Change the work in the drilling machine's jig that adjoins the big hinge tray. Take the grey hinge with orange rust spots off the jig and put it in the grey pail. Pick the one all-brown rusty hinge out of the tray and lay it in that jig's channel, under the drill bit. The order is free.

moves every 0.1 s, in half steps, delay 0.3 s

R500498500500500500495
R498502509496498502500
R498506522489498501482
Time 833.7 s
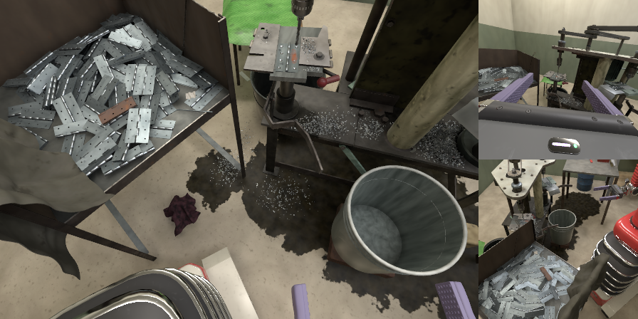C562 R529572257499507600600502501128

R495512542483496502500
R494518563483496502478
R492524582483496502500
R492530595482496504475
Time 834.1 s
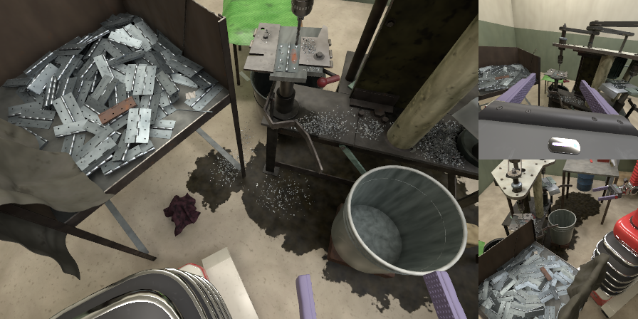C562 R529573261497514599600504503110

R491532602480498502500
R492532605480500502474
R489530605479500501500
R492532605480500500475
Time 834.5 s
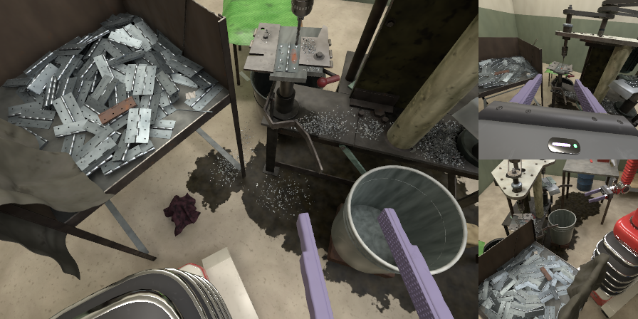C562 R527580281493527596600506505077

R492532605480502500500
R493532606480504500475
R493530606481504498500
R495530605484506498486
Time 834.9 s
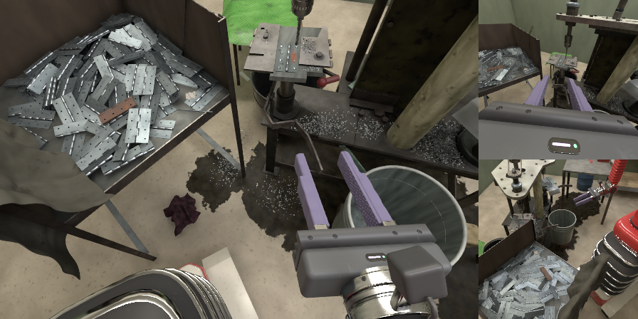C562 R524587303493540591600507505043

R495530605484506498500
R493528606484506498500
R495528608487508497500
R495528608488508496500
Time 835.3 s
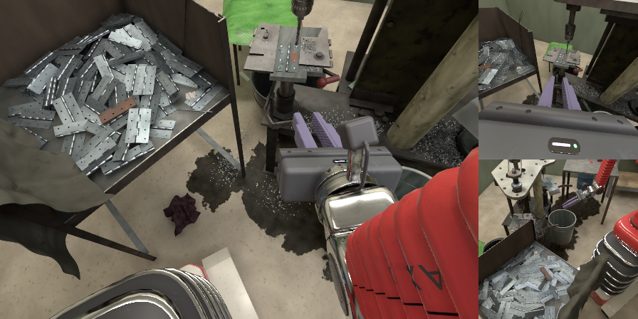C562 R522593325496551586600507501020

R495532605490508497500
R499534603490508497500
R502540595492510497500
R505544585494510495500
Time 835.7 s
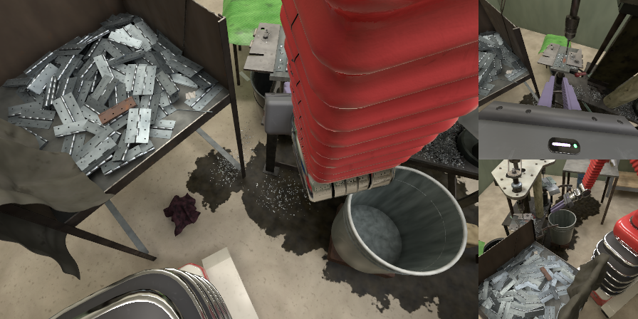C562 R521600348501559581600505495020

R507544569494508495500
R509538553492508497500
R509530537494508498500
R509520525497506498500
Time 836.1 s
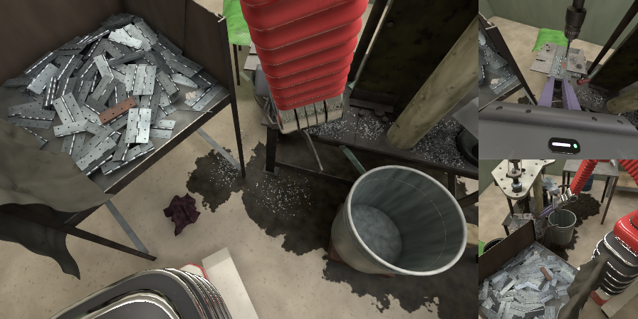C562 R521609366507563577599502489020

R505512514497504498500
R504504505
hold
hold
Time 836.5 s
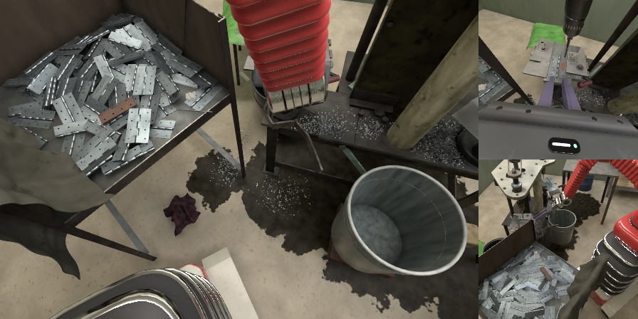C562 R522614372511566575599500485020

hold
hold
hold
R500496500
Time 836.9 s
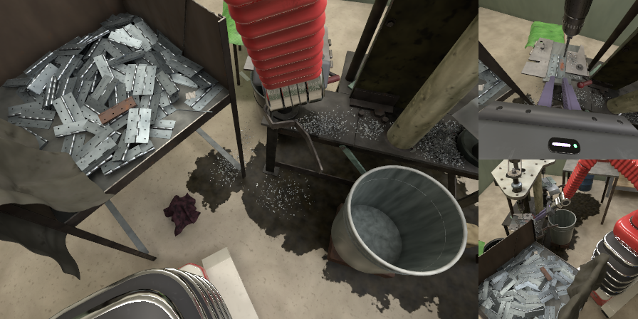C562 R522615372511566574599500485020

hold
hold
R502498501
R501500508
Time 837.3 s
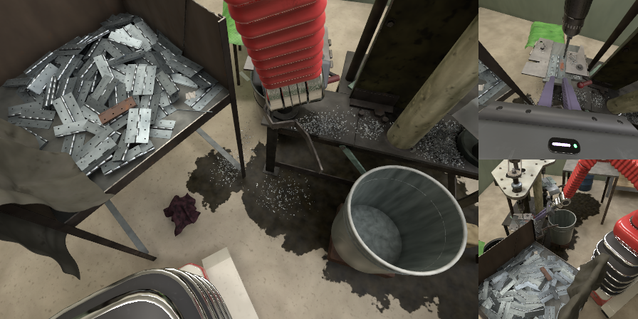C562 R522614373511566574599500485020

R502504520
R501508534
R503510545
R503512548
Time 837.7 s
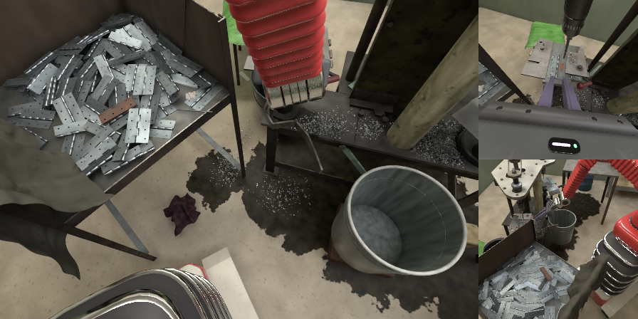C562 R522615375511566575599500485020

R504514541
R502516530
R501516521
R502516514
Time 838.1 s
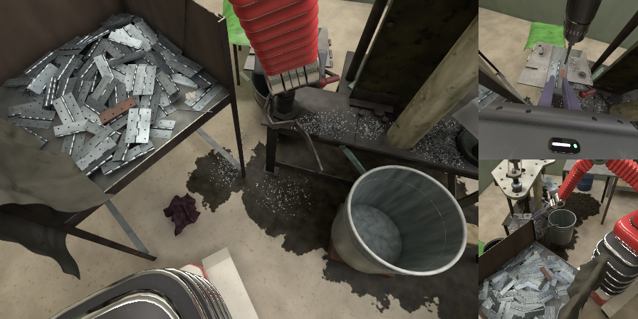C562 R523618384511566574599500485020

R503512510
hold
R500500500
R500498500
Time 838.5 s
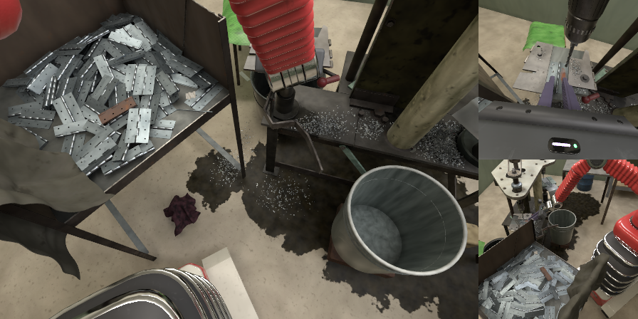C562 R523622387511566574599500485020

R500498500500500500480
hold
hold
hold
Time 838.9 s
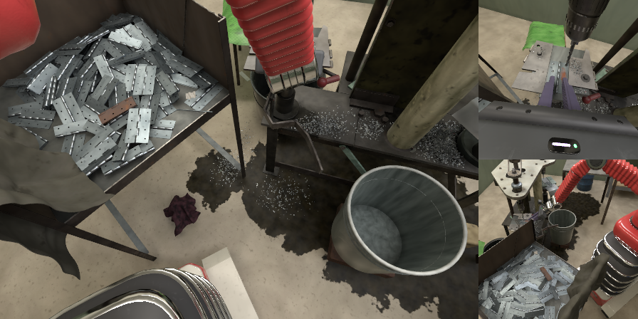C562 R523622388511566575599500485020

hold
hold
hold
R500488497
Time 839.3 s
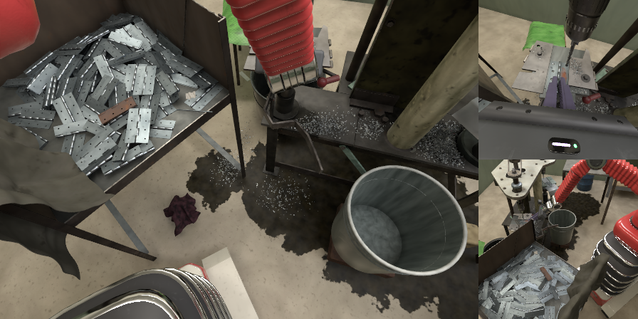C562 R523622388511566574599500485007

R499480492
R497480475
R493488454
R489490439
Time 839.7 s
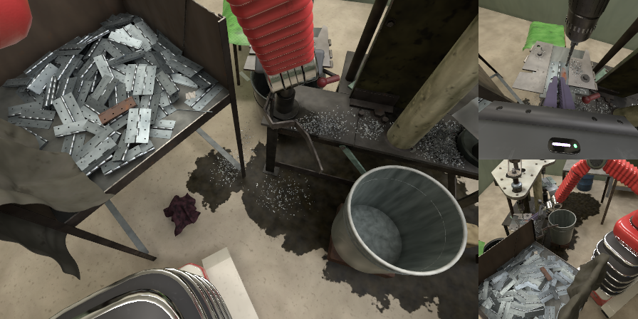C562 R523620387511566574599500485006

R487490432
R487486429
R487484432500500500500
R488484440
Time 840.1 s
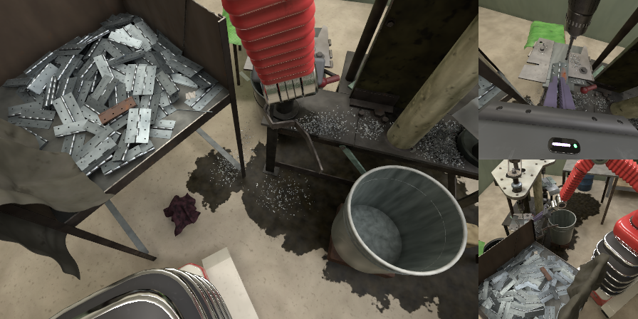C562 R521618375512566575599500485006

R491484453
R494486465
R496492476
R499494489
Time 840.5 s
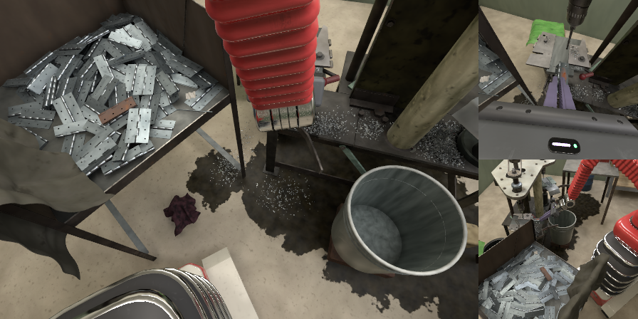C562 R519615362512566575599500484006

R500496497
hold
hold
R507498488502504501500
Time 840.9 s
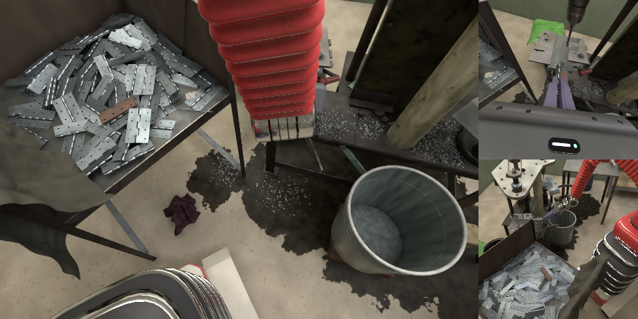C562 R519615359512566574599500484006

R516500472503508502500
R527504452504512505500
R538510435501514506500
R548516416499514504500
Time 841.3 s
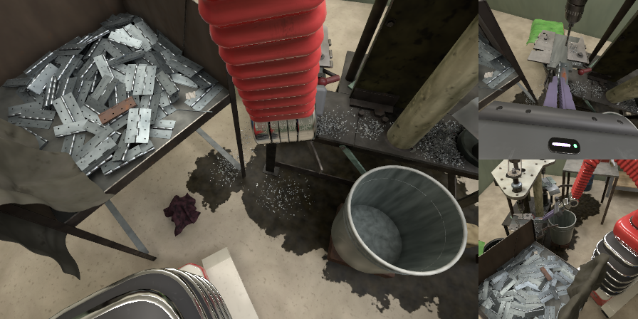C562 R520615357513565575598501482006

R559522401499516504500
R567528398498518503500
R573534400498518503500
R578542406496520502500
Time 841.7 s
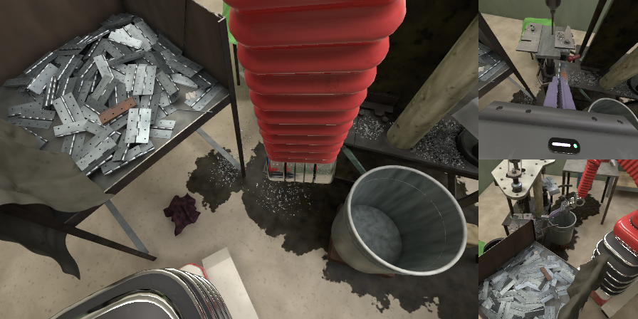C562 R530619340519566573596505472006

R584550415495520504500
R589558425493520502500
R591566432493520502500
R591572442492522504500
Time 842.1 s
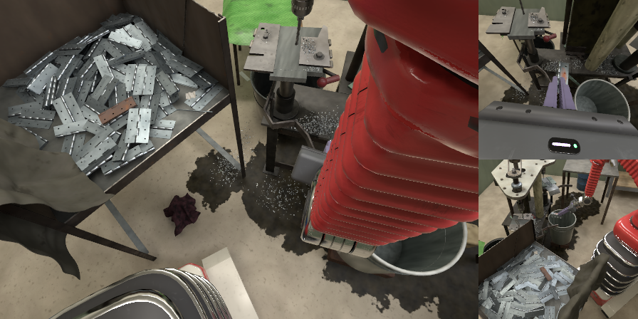C562 R547628320527568568591506459006

R594576451492522504500
R590582459489520504500
R587588464486520505500
R583596468486520505500
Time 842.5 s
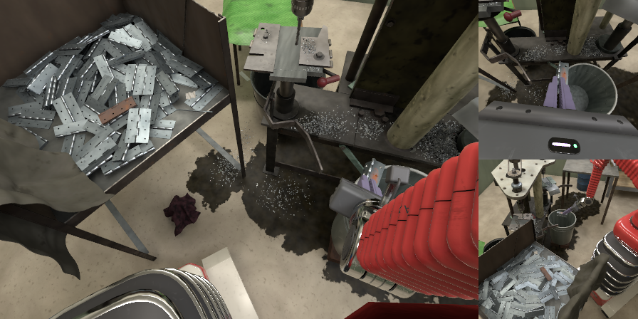C562 R567643308534572560584506445006

R575602472486518505500
R567608476485518506500
R558612481484518508500
R547616486483516509500
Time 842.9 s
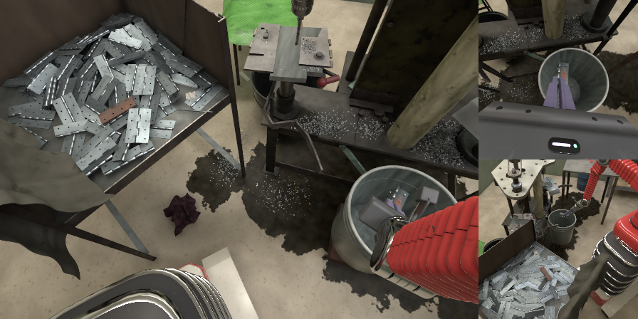C562 R584664301538579548575504434006

R537618491484514508500
R529618495482514506500
R524616498482514506500
R519604502484510505500
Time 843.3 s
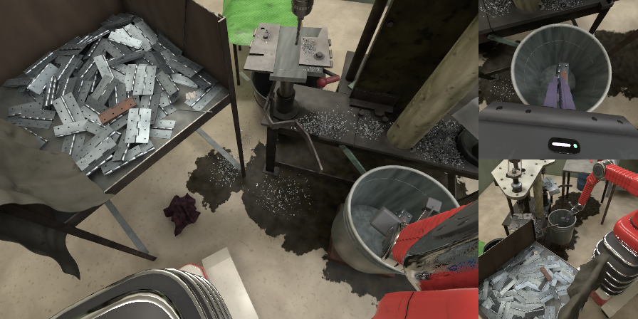C562 R595689298537587534567501426006

R517590501485508503500
R517574501486506502500
R514562501486504499500
R510546500487504497500
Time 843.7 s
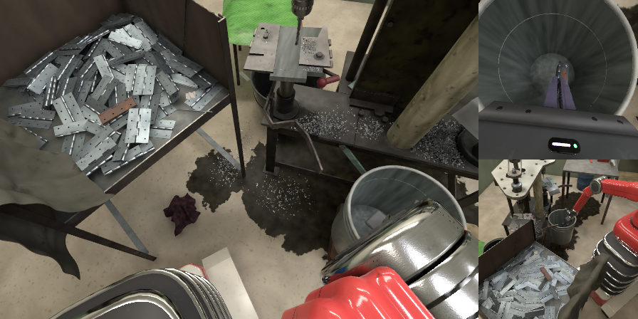C562 R598712297535592520561494421006

R506530499487504497516
R503514502
hold
R502498501
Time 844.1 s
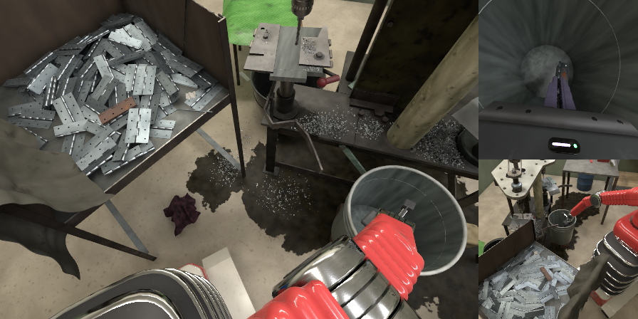C562 R600723296535593509558486420006

hold
hold
hold
hold
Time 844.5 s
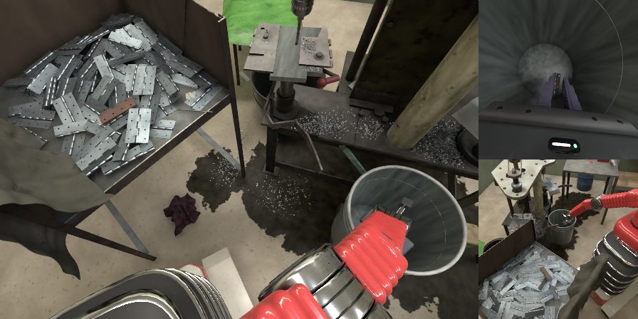C562 R601723296536593509558485420022

R498482499498502499500
R497464498498506496500
R496438499496506495500
R490422497494508498500
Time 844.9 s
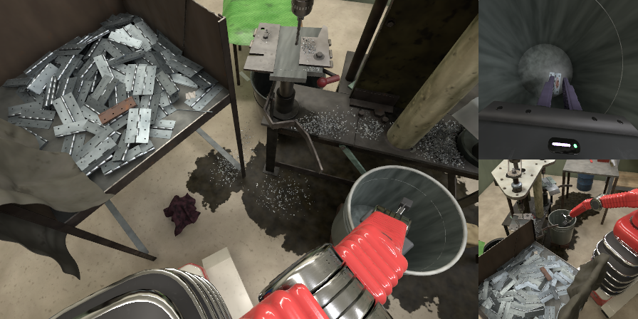C562 R600723296536593508558484420022

R490402497492508497500
R485392496491508495500
R481382495491506493500
R475376496490506490500
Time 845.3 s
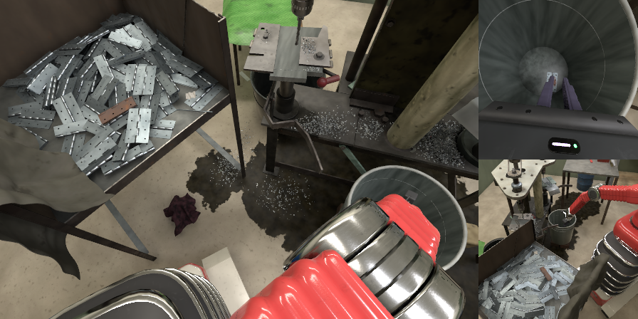C562 R599707296540592503553480418022

R464372497491506488500
R453372499491506485503
R440378502492504484500
R429386506495504484504
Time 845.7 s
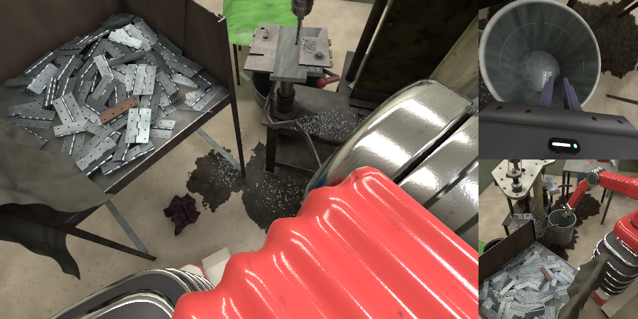C562 R594682295547588497548472417022

R418394507498504483500
R406404510501502483500
R396416513502500484500
R391424516502498484504
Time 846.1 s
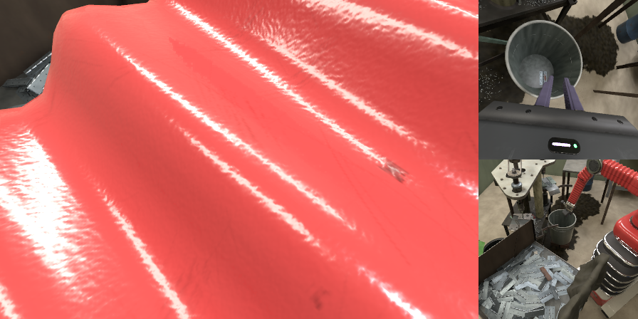C562 R579658296557582493542464416026

R385432517504498485500
R381436519505498486500
R381438519507496491500
R380440521509496492504
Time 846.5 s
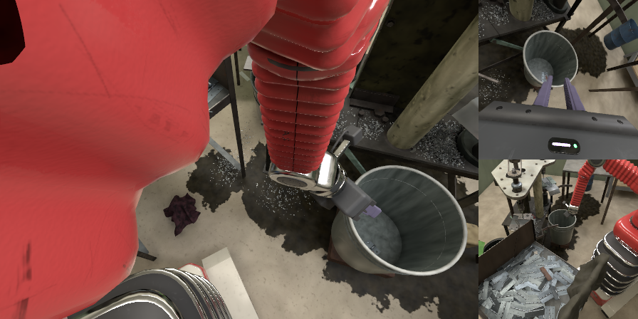C562 R556642299566575497539462416030

R380440521509496492500
R380440521509496492503
R380442521509496495500
R379444522510496497500
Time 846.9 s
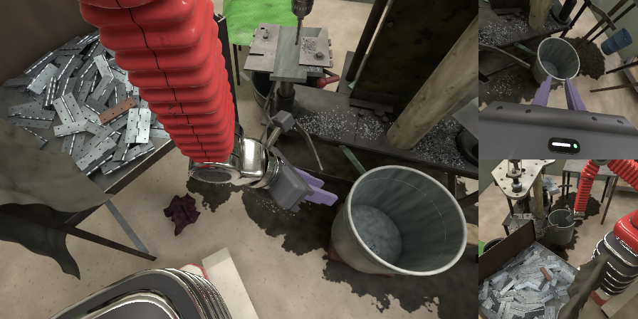C562 R531630303571570504539466415034

R378446527511494499500
R377452531510494500504
R378458537512494501500
R376466543510496503500
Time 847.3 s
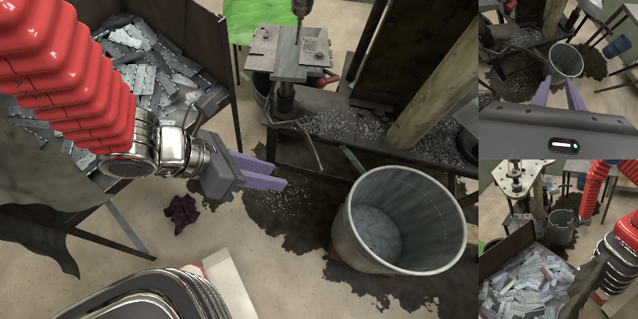C562 R505618307572568513542472414037

R375474547510496503500
R374480554511494506500
R375488560509494507500
R378496565508496506500
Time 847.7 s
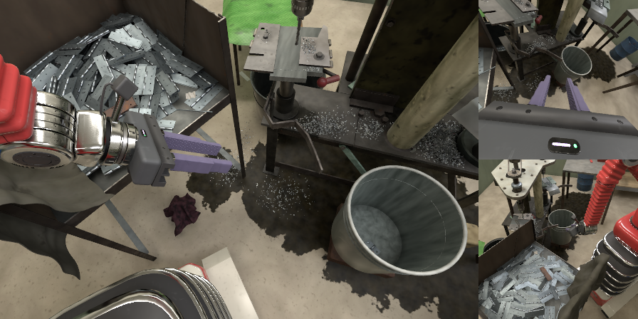C562 R479611315571567521546479413041

R380506569508498506500
R384510572507498508500
R388518575505498509500
R391524578505498509500
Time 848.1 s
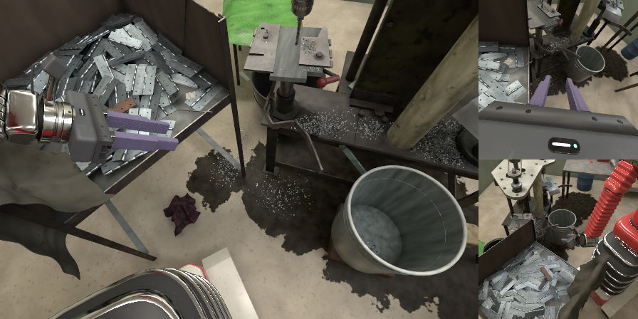C562 R453610328567569528549487414041

R397528577507498508500
R403530576505500506500
R415528570504500508500
R424524562502500507500
